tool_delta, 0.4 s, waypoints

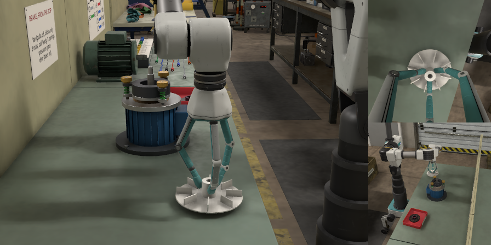R 46 427 858, 0 100 0, 95 0 -33, 23, tips 0 -17 199, 16 9 199, -16 9 200. Base. Camera 466, 0 32 95, 100 1 0

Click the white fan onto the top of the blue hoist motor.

R535471411500500500486t500521493i473484487m528484487 B500500500
